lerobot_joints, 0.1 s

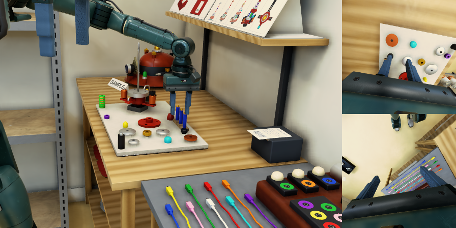R joints 116 46 -93 114 -68 96 -111, 381 -169 1176, 0 0 -100, 0 100 0, 110. L joints 52 65 -67 76 78 -75 125, 460 472 870, 0 0 -100, -90 -43 0, 38. Torso joints 470. Base. Camera 659 -739 1273, -18 93 -32, 98 20 4
{"right_j1.pos": 115.5, "right_j2.pos": 46.3, "right_j3.pos": -93.3, "right_j4.pos": 114.5, "right_j5.pos": -67.6, "right_j6.pos": 96.5, "right_j7.pos": -111.1, "right_grip.pos": 100, "left_j1.pos": 52.3, "left_j2.pos": 64.6, "left_j3.pos": -67.0, "left_j4.pos": 75.9, "left_j5.pos": 77.6, "left_j6.pos": -75.3, "left_j7.pos": 125.4, "left_grip.pos": 34, "t1.pos": 470.2, "forward.pos": 0.0, "left.pos": 0.0, "turn_left.pos": 0.0}

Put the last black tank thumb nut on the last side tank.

{"right_j1.pos": 115.5, "right_j2.pos": 46.3, "right_j3.pos": -93.3, "right_j4.pos": 114.4, "right_j5.pos": -67.6, "right_j6.pos": 96.5, "right_j7.pos": -111.1, "right_grip.pos": 100, "left_j1.pos": 53.1, "left_j2.pos": 62.9, "left_j3.pos": -66.2, "left_j4.pos": 68.0, "left_j5.pos": 78.6, "left_j6.pos": -75.3, "left_j7.pos": 118.0, "left_grip.pos": 34, "t1.pos": 470.2, "forward.pos": -0.1, "left.pos": 0.1, "turn_left.pos": 0.0}
